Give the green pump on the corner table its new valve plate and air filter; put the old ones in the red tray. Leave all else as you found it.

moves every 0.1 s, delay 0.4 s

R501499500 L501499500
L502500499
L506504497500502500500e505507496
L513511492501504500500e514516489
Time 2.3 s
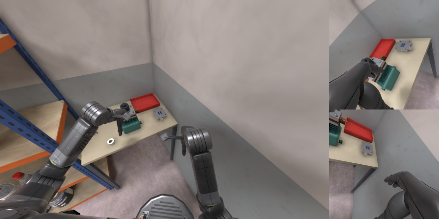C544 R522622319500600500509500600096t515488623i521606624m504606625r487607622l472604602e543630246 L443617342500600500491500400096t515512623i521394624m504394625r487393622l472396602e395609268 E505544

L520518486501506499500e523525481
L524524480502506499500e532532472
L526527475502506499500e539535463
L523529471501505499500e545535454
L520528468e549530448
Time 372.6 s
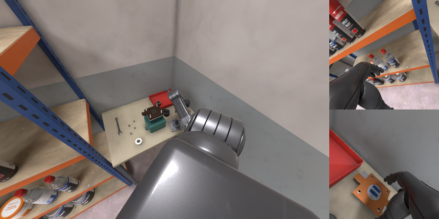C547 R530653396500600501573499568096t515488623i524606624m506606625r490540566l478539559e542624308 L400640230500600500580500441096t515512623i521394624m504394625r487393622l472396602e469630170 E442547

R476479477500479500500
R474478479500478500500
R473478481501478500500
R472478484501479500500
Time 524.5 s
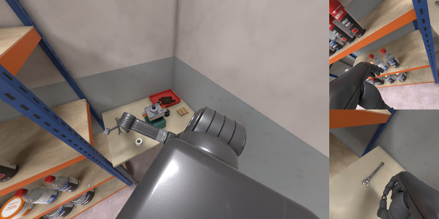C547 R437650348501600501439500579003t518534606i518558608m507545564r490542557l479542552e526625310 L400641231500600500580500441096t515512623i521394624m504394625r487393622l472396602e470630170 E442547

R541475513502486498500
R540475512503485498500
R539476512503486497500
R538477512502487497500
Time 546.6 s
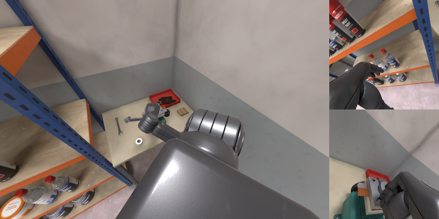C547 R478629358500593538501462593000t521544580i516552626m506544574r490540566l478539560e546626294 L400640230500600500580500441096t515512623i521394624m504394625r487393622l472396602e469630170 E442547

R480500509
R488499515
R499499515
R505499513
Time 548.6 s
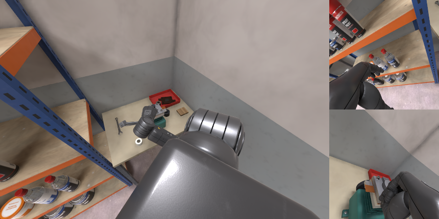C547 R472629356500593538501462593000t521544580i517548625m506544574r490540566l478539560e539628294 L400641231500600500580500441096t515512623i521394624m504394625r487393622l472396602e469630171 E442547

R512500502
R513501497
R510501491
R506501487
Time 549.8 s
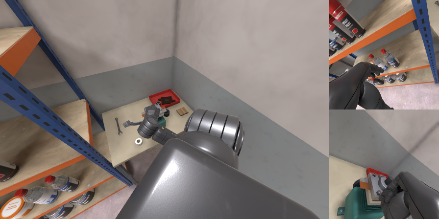C547 R475629354500593538501462593000t521544580i517546624m506544574r490540566l478539560e542628293 L400641231500600500580500441096t515512623i521394624m504394625r487393622l472396602e469630171 E442547

R510499508
R512499506
R512499502i499502501
R513501497
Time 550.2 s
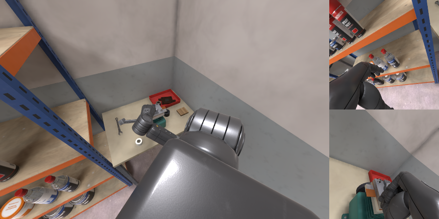C547 R472629359500593538501462593000t521544580i518545624m506544574r490540566l478539560e540628296 L400641231500600500580500441096t515512623i521394624m504394625r487393622l472396602e469630170 E442547

R510503491i499502501
R506503489
R504503493
R503501498
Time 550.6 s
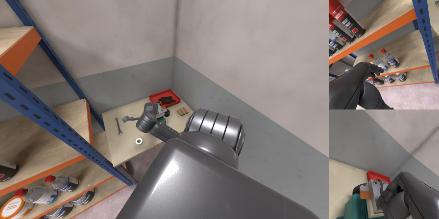C547 R477628361500592538501462592000t521544580i517547624m506544574r490540566l478539560e545627296 L400641231500600500580500441096t515512623i521394624m504394625r487393622l472396602e470630170 E442547

R502500501i500499500
hold
hold
hold
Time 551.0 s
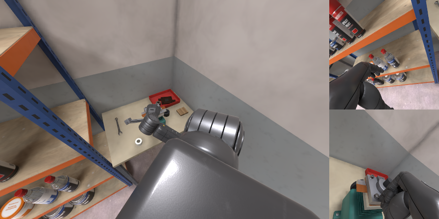C547 R479629358500593538501462593000t521544580i517548625m506544574r490540566l478539560e547626293 L400640231500600500580500441096t515512623i521394624m504394625r487393622l472396602e469630170 E442547

hold
R496500492
R491500485
R482500487
R476499497e478504506
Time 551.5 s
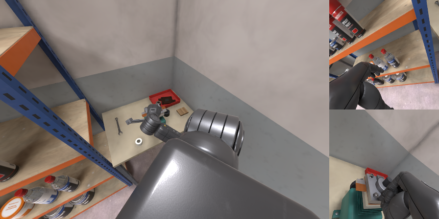C547 R480629358500593538501462593000t521544580i517548624m506544574r490540566l478539560e548626293 L400640231500600500580500441096t515512623i521394624m504394625r487393622l472396602e469630170 E442547

R479500509
R488499515
R499500516
R506499512
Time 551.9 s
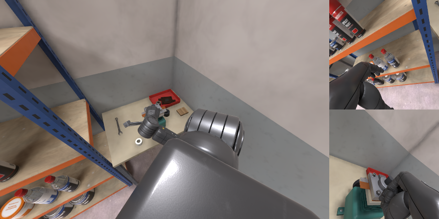C547 R474629354500593538501462593000t521544580i517548624m506544574r490540566l478539560e542628292 L400641231500600500580500441096t515512623i521394624m504394625r487393622l472396602e469630171 E442547

R510500508
R511499506
R512500502
R512500496
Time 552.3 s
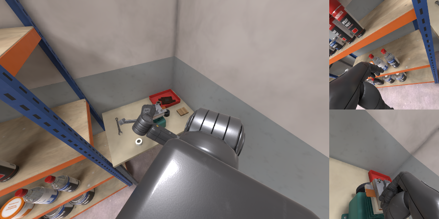C547 R472629359500593538501462593000t521544580i517548624m506544574r490540566l478539560e540628296 L400641230500600500580500441096t515512623i521394624m504394625r487393622l472396602e470630170 E442547

R509500490
R505500487
R500500484
R496500483
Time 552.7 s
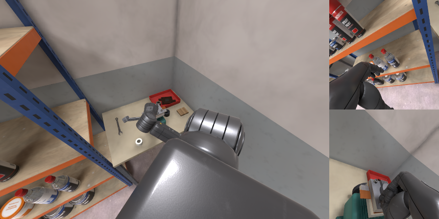C547 R477629360500593538501462593000t521544580i517551626m506544574r490540566l478539560e545627295 L400641230500600500580500441096t515512623i521394624m504394625r487393622l472396602e470630170 E442547

R486500489i501496499e490504499
R479500498i500499500e481504507
R479500509
R487499515
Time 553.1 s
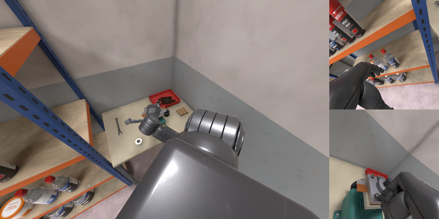C547 R478629356500593538501462593000t521544580i517549625m506544574r490540566l478539560e546627292 L400641231500600500580500441096t515512623i521394624m504394625r487393622l472396602e469630170 E442547

R498499515
R506499512
R510500508
R511499506
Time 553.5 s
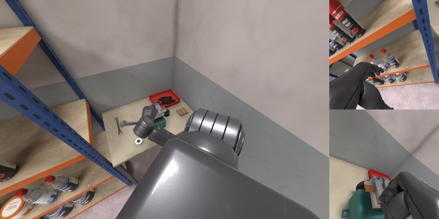C547 R472629356500593538501462593000t521544580i517547624m506544574r490540566l478539560e540628295 L400641231500600500580500441096t515512623i521394624m504394625r487393622l472396602e469630171 E442547

R512500501
R513500497
R510501491
R505500487
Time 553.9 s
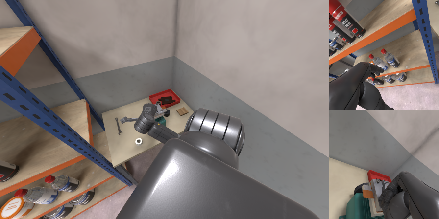C547 R474629360500593538501462593000t521544580i517548625m506544574r490540566l478539560e542627296 L400641231500600500580500441096t515512623i521394624m504394625r487393622l472396602e469630170 E442547

R500501483
R495500484i501496499
R486500490i501497499
R479499498i500499500e480504506
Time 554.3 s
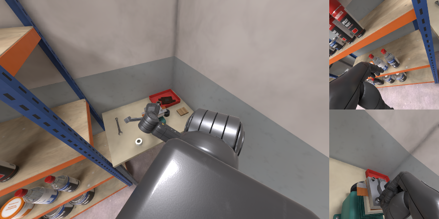C547 R478629359500593538501462593000t521544580i517551626m506544574r490540566l478539560e546627293 L400641230500600500580500441096t515512623i521394624m504394625r487393622l472396602e469630170 E442547

R480499508
R488500515i499502501
R498500516
R505499512
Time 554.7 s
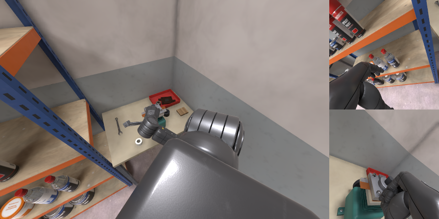C547 R475629354500593538501462593000t521544580i518546624m506544574r490540566l478539560e542628292 L400641231500600500580500441096t515512623i521394624m504394625r487393622l472396602e469630171 E442547

R509499508
R511499506i500501500
R512500502
R514501497i500502501
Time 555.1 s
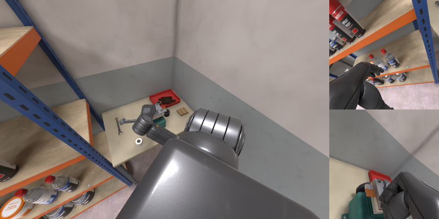C547 R473629359500593538501462593000t521544580i517547624m506544574r490540566l478539560e540628295 L400640230500600500580500441096t515512623i521394624m504394625r487393622l472396602e469630170 E442547

R510502491i499502501
R506503487
R500502484i500499500
R496501483e501501494
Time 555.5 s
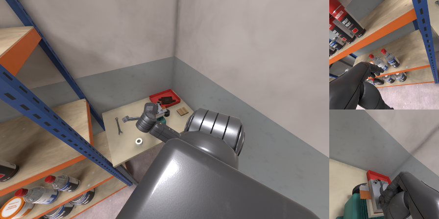C547 R476628361500592538501462592000t521544580i517548624m506544574r490540566l478539560e544627295 L400641231500600500580500441096t515512623i521394624m504394625r487393622l472396602e470630170 E442547

R486500490i500497499e490502500
R479499499
R480499509
R488500514i500501500
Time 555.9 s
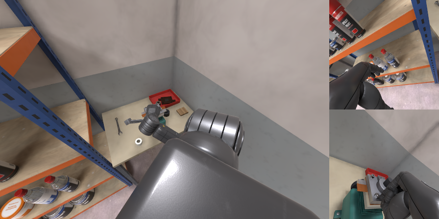C547 R478629356500593538501462593000t521544580i517550625m506544574r490540566l478539560e545627291 L400640231500600500580500441096t515512623i521394624m504394625r487393622l472396602e469630170 E442547

R498500515
R505499512
R510499509i500502501
R512499506i500502501
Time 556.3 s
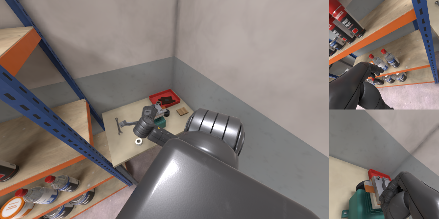C547 R472629356500593538501462593000t521544580i517547624m506544574r490540566l478539560e539628294 L400641231500600500580500441096t515512623i521394624m504394625r487393622l472396602e469630170 E442547

R512500502i499502501
R513501497i499502501
R510502491
R506501489
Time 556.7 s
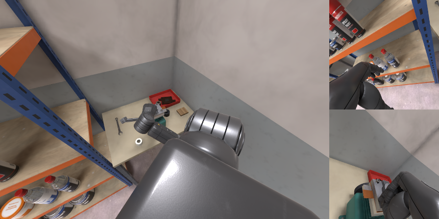C547 R474629361500593538501462593000t521544580i518546624m506544574r490540566l478539560e542628295 L400641231500600500580500441096t515512623i521394624m504394625r487393622l472396602e470630170 E442547

R504501492i500497499
R503500498i500497499
hold
Ri500501500
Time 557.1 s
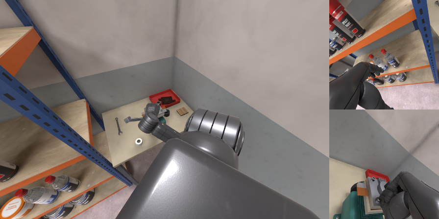C547 R478629359500593538501462593000t521544580i517551625m506544574r490540566l478539560e545627293 L400641230500600500580500441096t515512623i521394624m504394625r487393622l472396602e469630170 E442547

hold
hold
hold
R496499492i500502501e500500500
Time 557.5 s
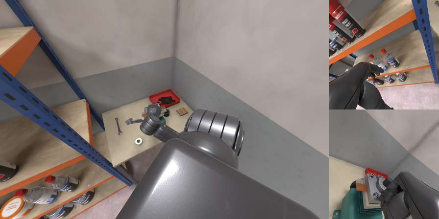C547 R480629358500593538501462593000t521544580i518546624m506544574r490540566l478539560e547627292 L400641231500600500580500441096t515512623i521394624m504394625r487393622l472396602e469630170 E442547

R491499486
R483499488
R477499497
R479500508
R487500514
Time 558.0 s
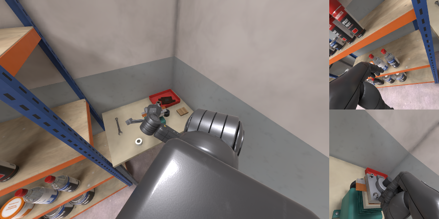C547 R479629356500593538501462593000t521544580i518546624m506544574r490540566l478539560e547627292 L400641231500600500580500441096t515512623i521394624m504394625r487393622l472396602e469630170 E442547

R498500515
R506499512
R510500509
R511500506
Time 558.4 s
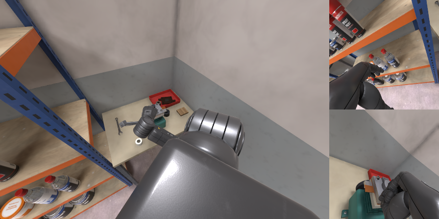C547 R472629357500593538501462593000t521544580i518547624m506544574r490540566l478539560e539628294 L400641231500600500580500441096t515512623i521394624m504394625r487393622l472396602e469630170 E442547

R512500502i499500500
R512500496
R509501491
R504500487e508499495
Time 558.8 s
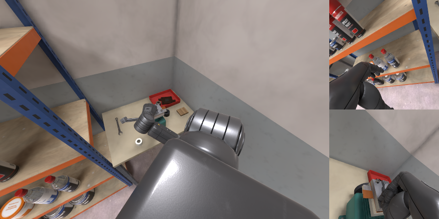C547 R474629360500593538501462593000t521544580i518548625m506544574r490540566l478539560e542628295 L400641231500600500580500441096t515512623i521394624m504394625r487393622l472396602e469630170 E442547

R500501484i501496499
R496500483i501495498
R486500489
R479499498i499500500
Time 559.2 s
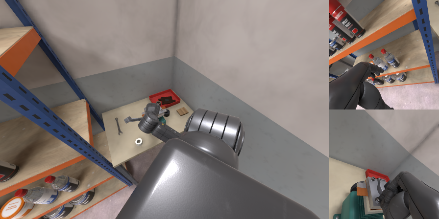C547 R478629359500593538501462593000t521544580i517551626m506544574r490540566l478539560e545627293 L400641230500600500580500441096t515512623i521394624m504394625r487393622l472396602e469630170 E442547

R480500509i500502501
R487500515
R498500515
R505499512
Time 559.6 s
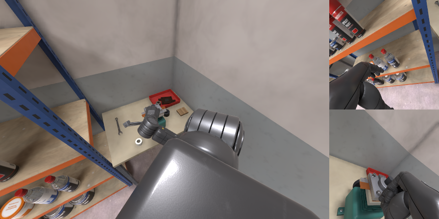C547 R475629354500593538501462593000t521544580i517546624m506544574r490540566l478539560e542628292 L400641231500600500580500441096t515512623i521394624m504394625r487393622l472396602e469630171 E442547

R510499508
R511499506
R512500502
R512500496
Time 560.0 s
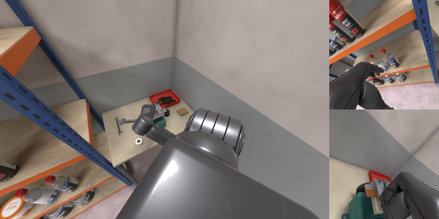C547 R472629359500593538501462593000t521544580i518548625m506544574r490540566l478539560e540628294 L400641230500600500580500441096t515512623i521394624m504394625r487393622l472396602e469630170 E442547

R509501491i500498499e512498496
R505500488i500496499
R503501492
R503500497i500497499
